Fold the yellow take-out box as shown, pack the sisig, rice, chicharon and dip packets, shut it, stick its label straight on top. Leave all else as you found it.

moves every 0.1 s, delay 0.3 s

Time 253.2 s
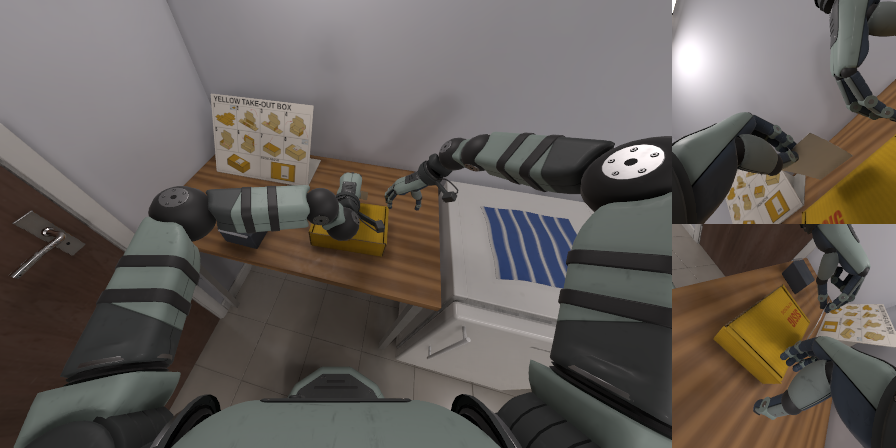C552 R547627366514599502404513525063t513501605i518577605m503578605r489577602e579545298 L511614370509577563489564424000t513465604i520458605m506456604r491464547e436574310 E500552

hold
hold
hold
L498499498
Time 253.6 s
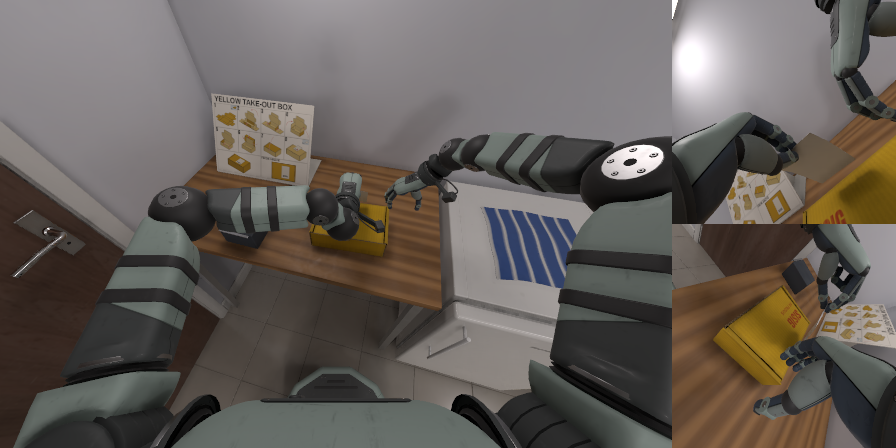C552 R547627366515599502404514525063t513501605i518577605m503578605r489577602e580545298 L511614371509577563489564424000t513465604i520458605m506456604r491464547e437574310 E500552

hold
hold
hold
L497505495501503503500
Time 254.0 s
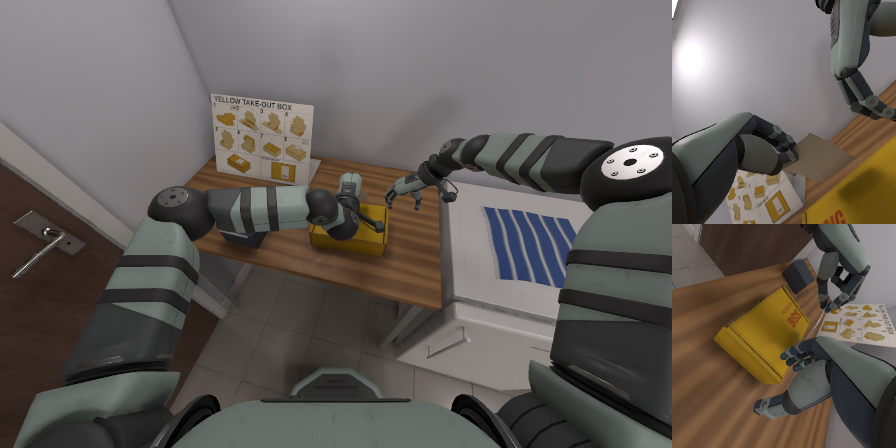C552 R547627366514599502404514525063t513501605i518577605m503578605r489577602e580545298 L511614371509577563489564424000t513465604i520458605m506456604r491464547e436574310 E500552

L495510492501506505500
L496511493501505503500
L498510495
L498510492
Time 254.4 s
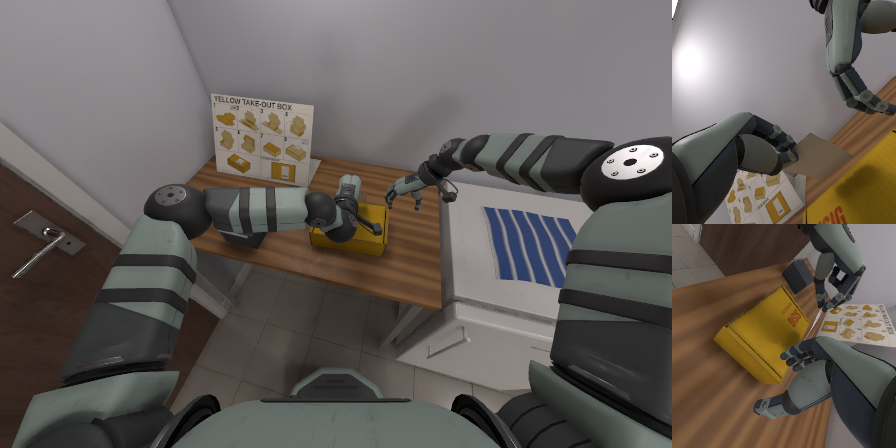C552 R547627366514599502404513525063t513501605i518577605m503578605r489577602e580545298 L510616369509576564485564425000t513465604i520458605m506456604r491464547e436573310 E500552

L497510487
L497511485i497508496
L497512486
L497514488
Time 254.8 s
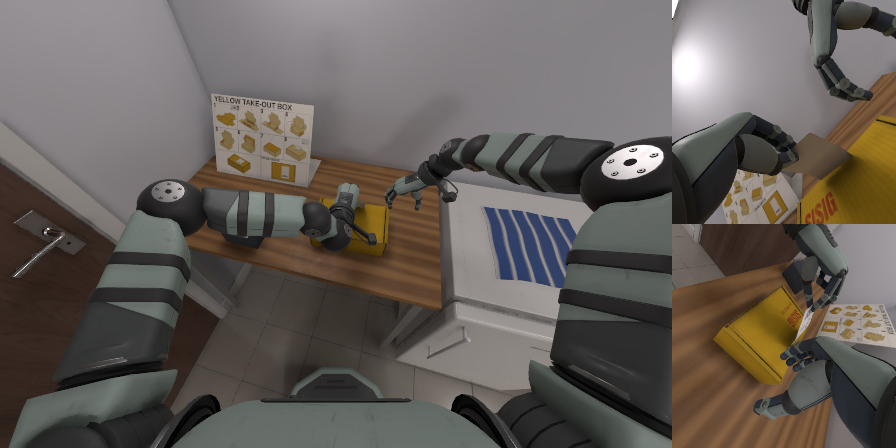C552 R547627366514599502404513525063t513501605i518577605m503578605r489577602e580545298 L510621367509576564481565426000t513465604i520457605m506456604r491464547e435570310 E500552

L498515490
L498516491
L498516492
L498514495
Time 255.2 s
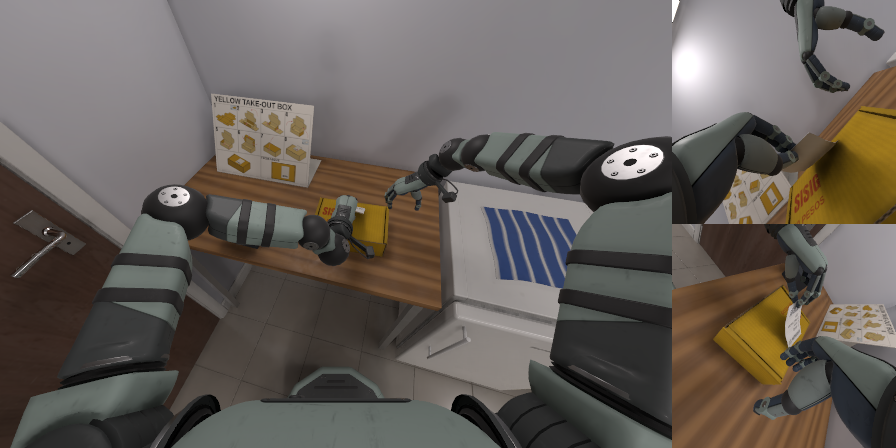C552 R547627366514599502404514525063t513501605i518577605m503578605r489577602e580545298 L509627362509576564482565426000t512465604i519457604m506456604r491464547e435573310 E500552

L499512497
L500506498
hold
hold
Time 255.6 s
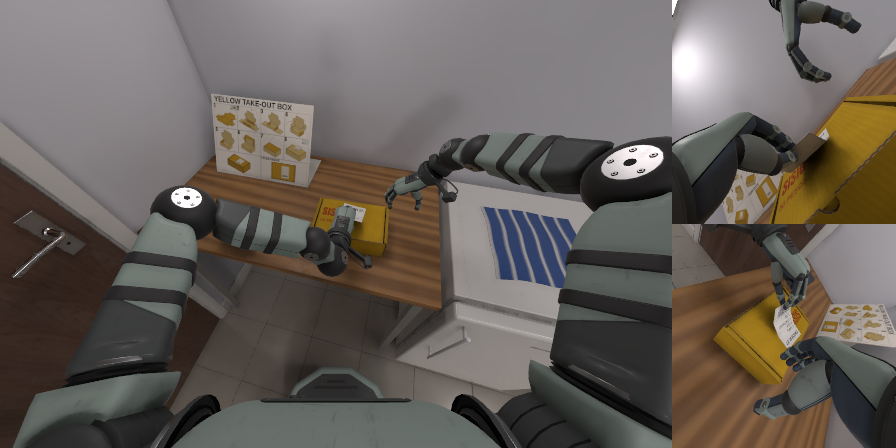C552 R547627366514599502404514525063t513501605i518577605m503578605r489577602e580545298 L508634359509576564481565426000t512465604i519457604m506456604r491464547e438574311 E500552

hold
hold
L500498499499498499500
L500497498499496498500
L499497498500495498500
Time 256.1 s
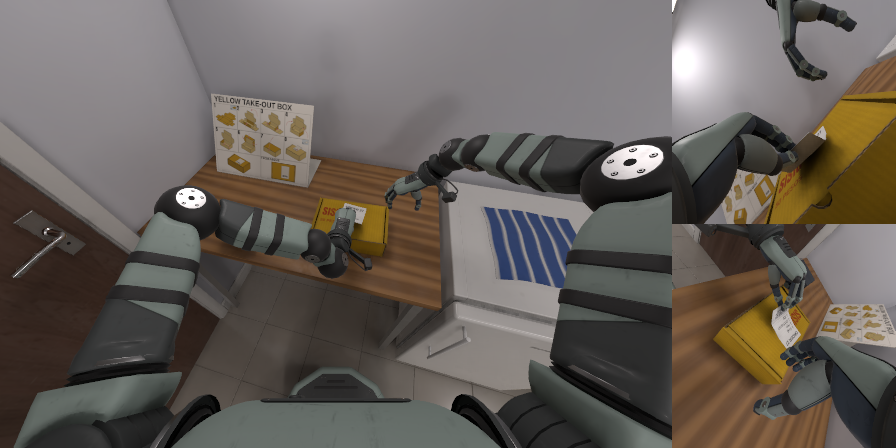C552 R547627366514599502404514525063t513501605i518577605m503578605r489577602e580545298 L508635359509576564481565426000t512465604i519457604m506456604r491464547e439574311 E500552

L500496499500495498500
L500496499500495498500
L500496498500496498500
L500497498500497499500
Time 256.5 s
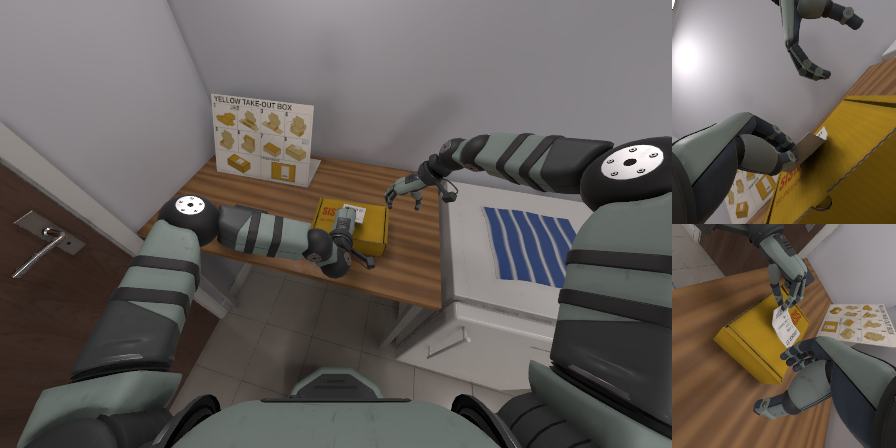C552 R547627366514599502404514525063t513501605i518577605m503578605r489577602e580545298 L508634359508577564487564425000t512465604i519457604m506456604r491464547e437580311 E500552

L499498498500499499500
L499499498
hold
R496500497
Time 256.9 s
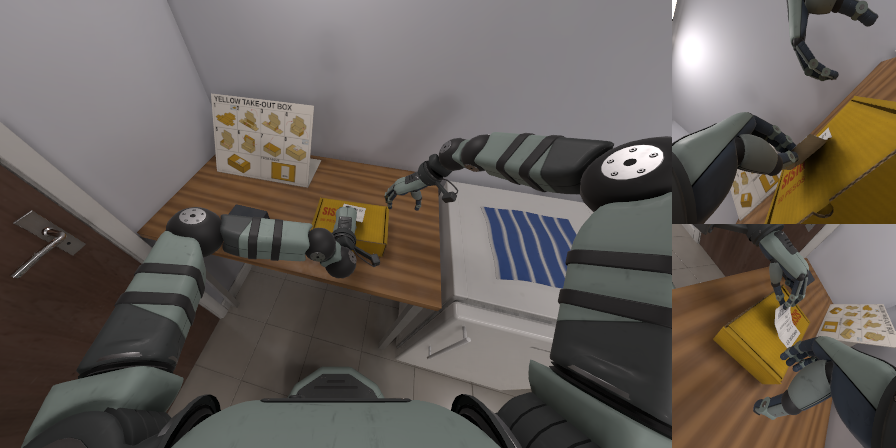C552 R547627366514599502404514525063t513501605i518577605m503578605r489577602e580545298 L509633359506577564493564424000t512465604i519458604m506456604r491464547e435587310 E500552

R482508490
R467517483
R465525482
R472529485 Li499507497
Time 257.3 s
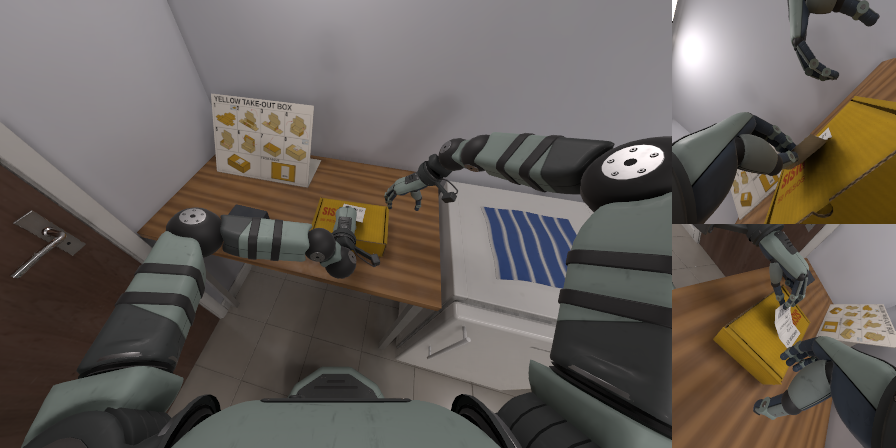C552 R547627366514599502404513525063t513501605i518577605m503578605r489577602e580545298 L508633359506577564493564424000t512465604i519458604m506456604r491464547e435586310 E500552

R484522491
R495511497 L500499499
R499507499
R500506499
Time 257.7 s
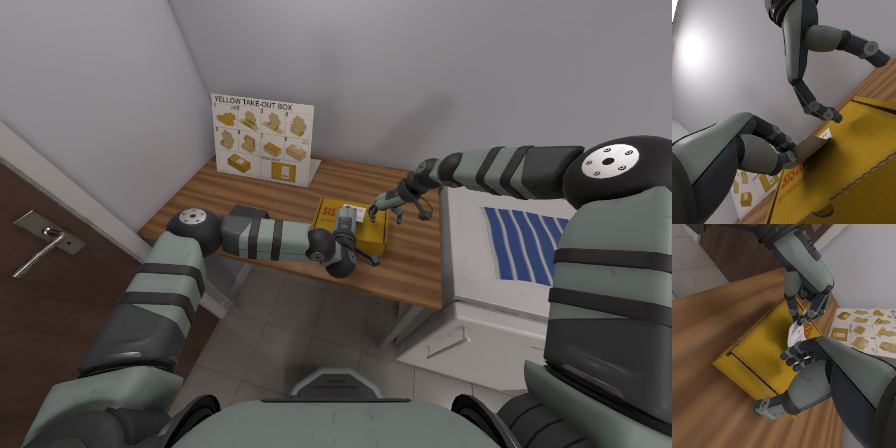C552 R534638360515599502404514525063t513501605i518577605m503578605r489577602e576546300 L509633359507577564493564424000t512465604i519458604m506456604r491464547e436586310 E500552

L500496500
Ri500501500 L500492501
L499490501
L499491501
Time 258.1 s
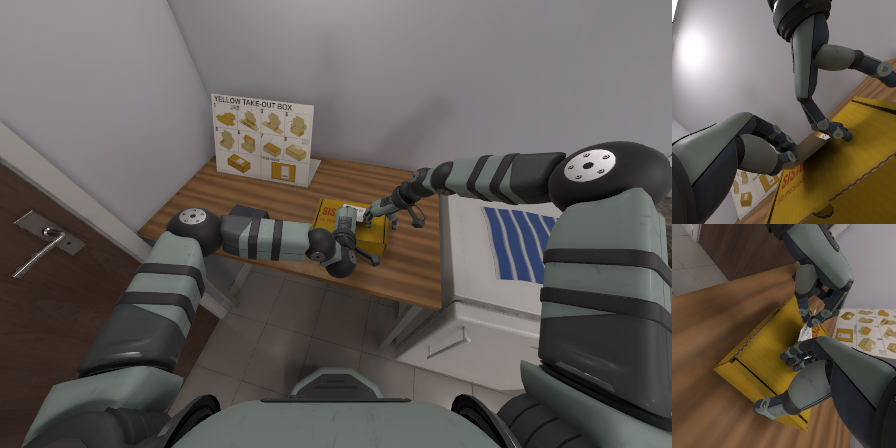C552 R532642359514599502404513525062t513501605i518576605m503577605r489577602e575549302 L509633359506577564493564424000t512465604i519458604m506456604r491464547e436586310 E500552

Ri500501500 L500491503
Ri500502500 L500490504
L500489504
L500489504
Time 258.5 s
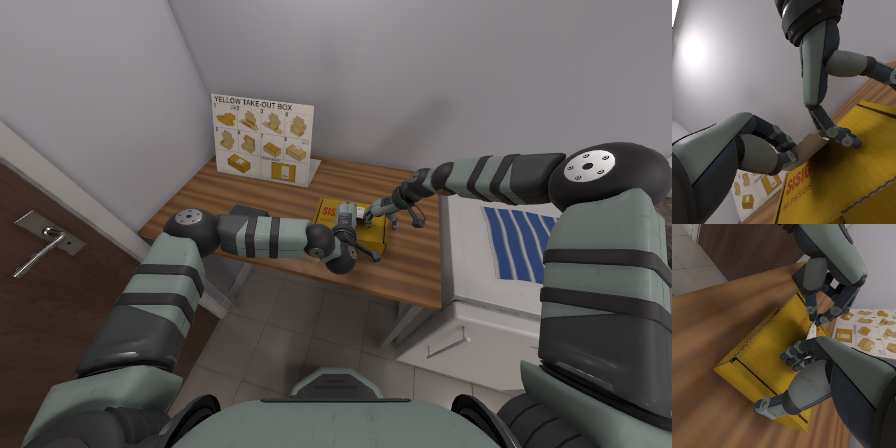C552 R532642360514599502404513525063t513501605i518577605m503577605r489577602e575549302 L509629361507577564493564424000t512465604i519458604m506456604r491464547e434587310 E500552

L500491505
L501492506
L501492506
L501492505
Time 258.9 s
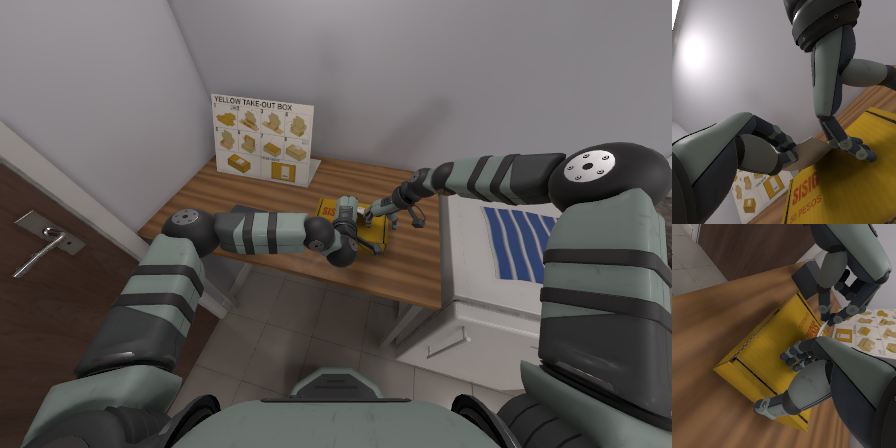C552 R532642360514599502404513525063t513501605i518577606m503577605r489577602e575549302 L509625362507577564493564424000t512465604i519458604m506456604r491464547e434586310 E500552

L500491504
L500490504
Ri500503499 L500489504
L500490503
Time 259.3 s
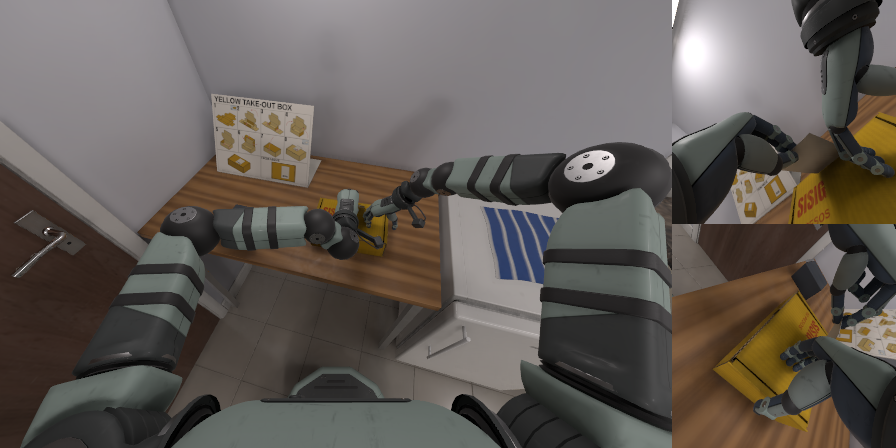C552 R532642360514599502404513525063t513501605i518577606m503577605r489577602e575549302 L510622365507577564493564424000t512465604i519458604m506456604r491464547e434585310 E500552

L500494501
R500502498
hold
hold
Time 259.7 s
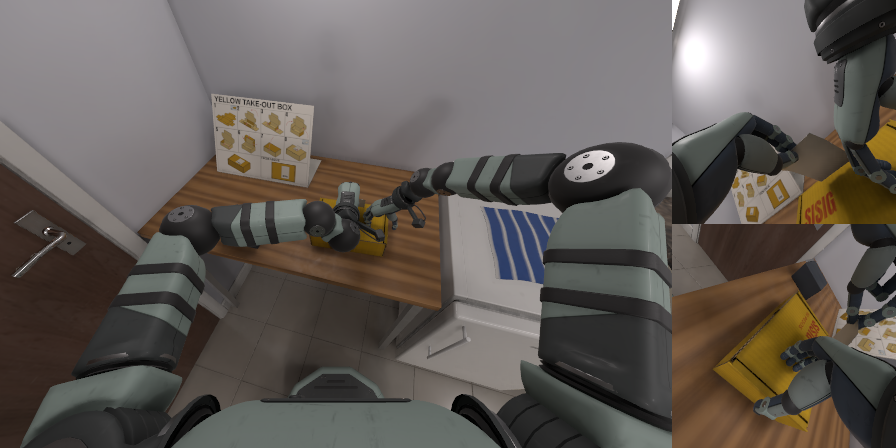C552 R532642360514599502404513525064t513501605i518578605m504577605r489577602e575549302 L510617367506577564493564424000t512465604i519458604m506456604r491464547e434585310 E500552

R501498499i500500501 L500505498500499500500
R502493500e501501500 L500511497500498500500
R503490502i500498501 L499512493
R503489502i500498500 L498510489
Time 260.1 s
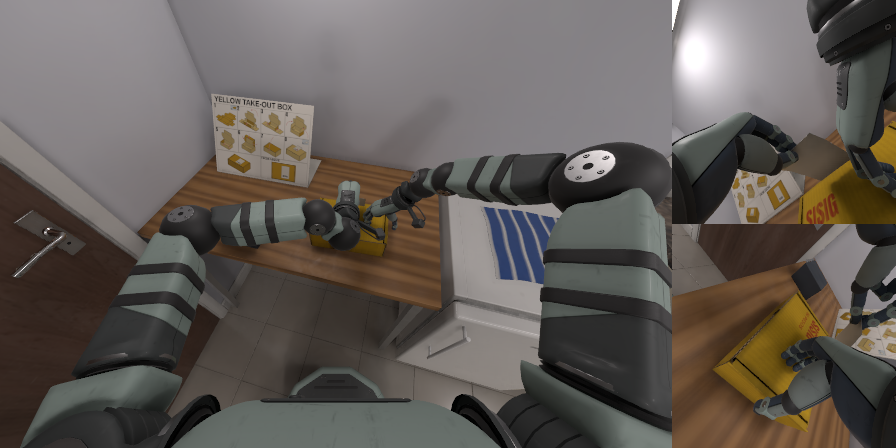C552 R532642359514599502404513525064t513501605i518579605m503577605r489577602e575549302 L510618367506577564493564424000t512465604i519458604m506456604r491464547e435585310 E500552

R503488504 L497510487
R503489507 L496511488
R503490509 L497513490
R503490509 L498514491
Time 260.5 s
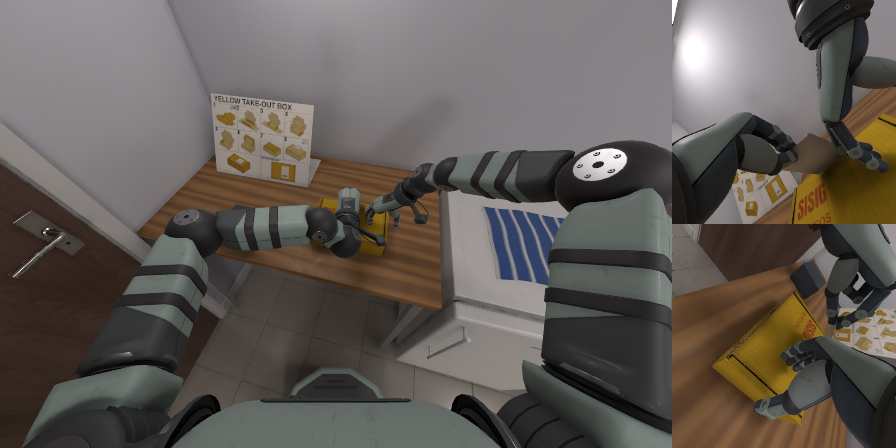C552 R533639360514599502404513525064t513501605i518578606m503578605r489577602e576547301 L510622365505577564494564423000t512465604i519458604m506456604r491464547e435587310 E500552

R503490509 L498514493
R502491508 L498514494
R501494504 L499513495
R500497501 L499511497
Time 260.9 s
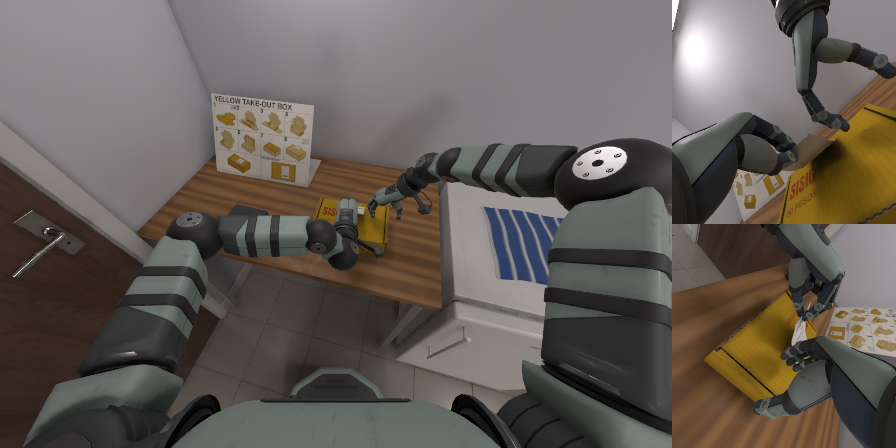C552 R535634365514599502404513525063t513501605i518577605m503578605r489577602e575547301 L509629360505577564494564423000t512465604i519458604m506456604r491464547e435588310 E500552

L499506498
hold
hold
hold
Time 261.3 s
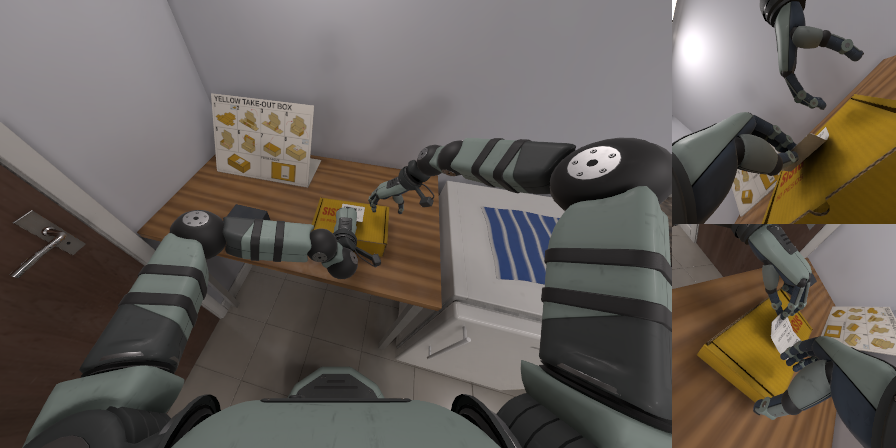C552 R536632367514599502404513525063t513501605i518577605m503578605r489577602e574547301 L509634359505577564494564424000t512465604i519458604m506456604r491464547e436588310 E500552

hold
R499499498
R498499498
hold
Lt501488495i499506498m499507497
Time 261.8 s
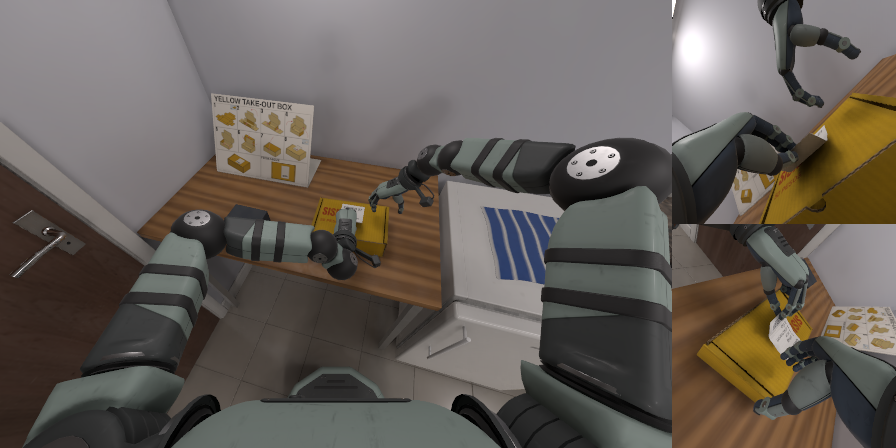C552 R536632367514599502404514525063t513501605i518577605m503578605r489577602e574547301 L509635359505577564494564423000t512465604i519458604m506456604r491464547e437588310 E500552

hold
hold
R482500507
R465502516
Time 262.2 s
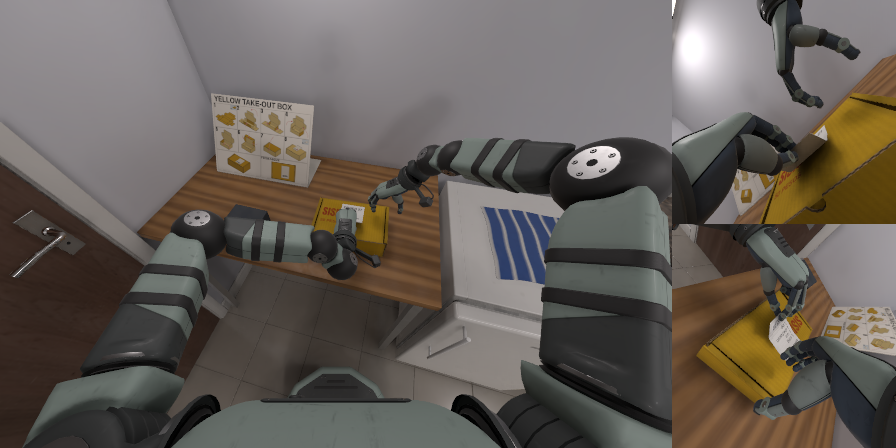C552 R535632367514599502404513525063t513501605i518577605m503578605r489577602e574547301 L509635359505577564494564423000t512465604i519458605m505456604r491464547e437588310 E500552

R458511515 L499500499
R463519509
R479517503
R493511500
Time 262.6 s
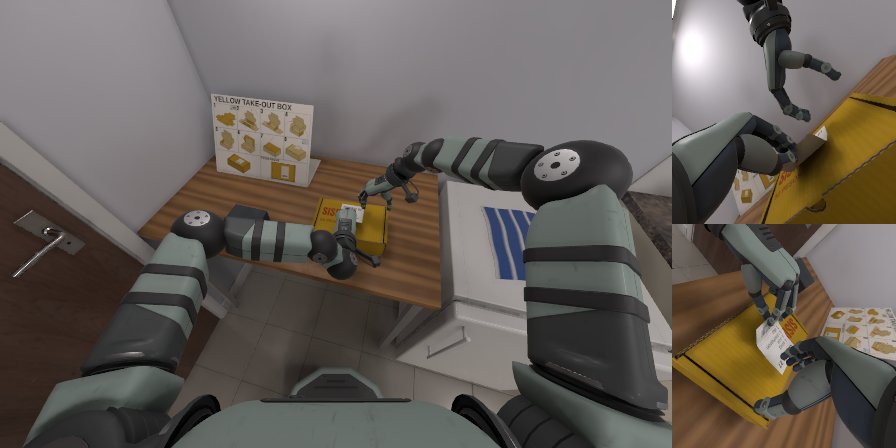C552 R526633371514599502404513525063t513501605i518577605m503578605r489577602e568550305 L508635359505577564494564423000t512465604i520458605m505456604r491464547e436588310 E500552

R500508498
R500507498
R500504499
hold
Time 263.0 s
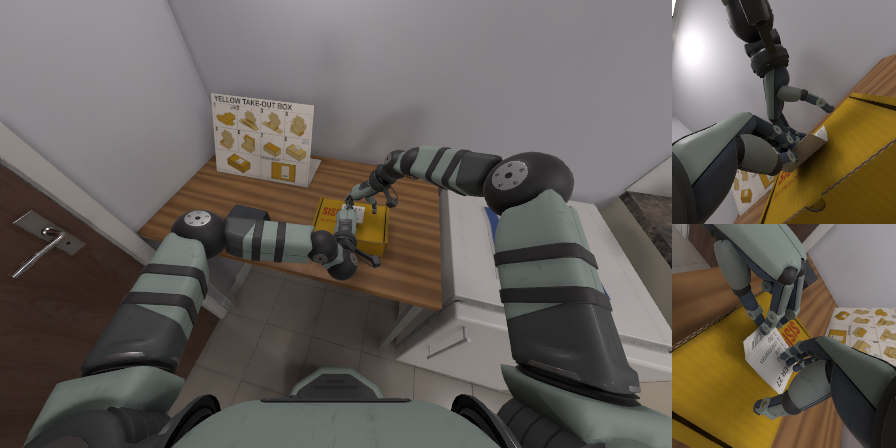C552 R518640373514599502404513525063t513501605i518577605m503578605r489577602e561557308 L509635359505577564494564424000t512465604i520458605m505456604r491464547e437588310 E500552

hold
Ri500501500 Lt501494498i499503499m500503498
Lt500501500i500501500m500501500
R500502498i500501500 Li500499500m500499500
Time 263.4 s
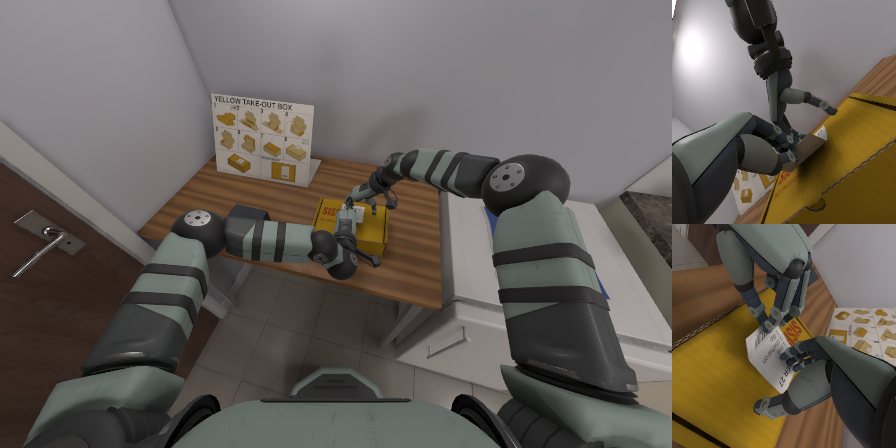C552 R518641373514599502404513525063t513501605i518577605m503578605r489577602e561557309 L509635359505577564494564424000t512465604i520458605m505456604r491464547e437588310 E500552

hold
Lt500501500i500498500m500498500
Li500498500
Lt500505500i500495500m500495500
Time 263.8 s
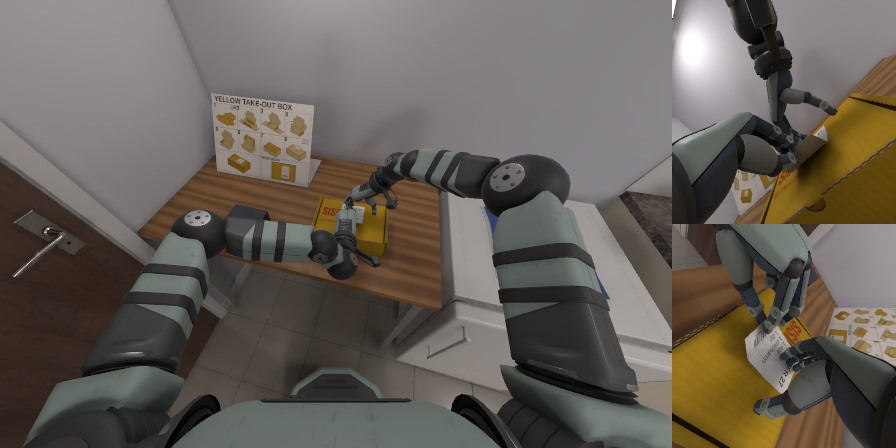C552 R518641373514599502404513525063t513501605i518577605m503578605r489577602e561557309 L509635359505577564494564424000t512467604i520457605m505455605r491464547e437588310 E500552

Lt500510500i500491500m500492500r500501504
Ri500502500 Lt501511500i500491500
Lt501510500r500501504
Lr500501504
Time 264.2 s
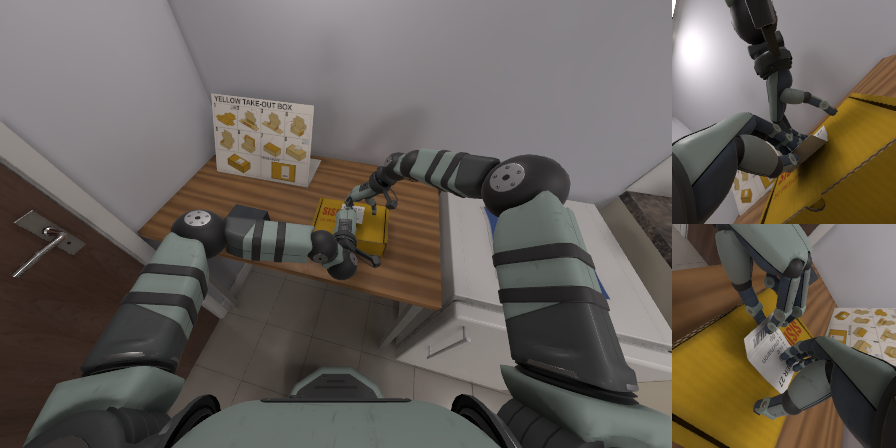C552 R518641373514599502404513525063t513501605i518577605m503578605r489577602e561557309 L509635359505577564494564423008t512472604i520452605m505450605r491464548e437588310 E500552

Lt502504500r500501504
Lt502502500
Lt502500501m500499501
L499498494t502499501r500500501
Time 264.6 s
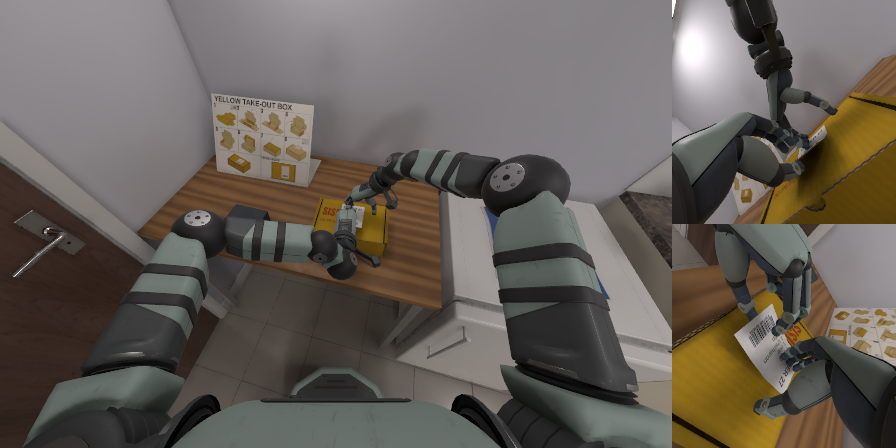C552 R518641373514599502404513525063t513501605i517577605m503578605r489577602e561557309 L509635359505577564494564424022t512480604i520446605m505446605r491466553e437588310 E500552

L498498486t502498500
Ri501501500 L496498482t500496500
L496498480t499496500
L493498487499503500500t499496500
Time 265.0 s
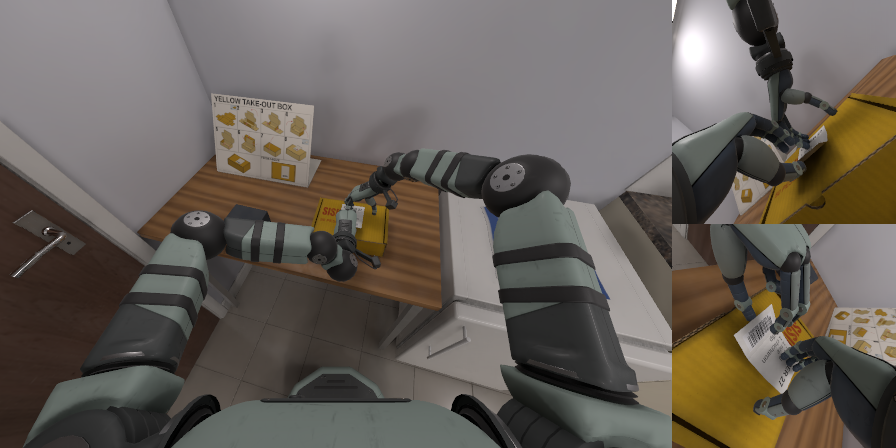C552 R518641373514599502404513525064t513501605i517578605m503578605r489577602e561557309 L508634357505577564494564424023t514480605i520446605m505445606r491466555e435590310 E500552

L488499499498508501500t499498500
L484499508497512501500
L482500511496512501500e507416498
L480499512496512501500e515420490
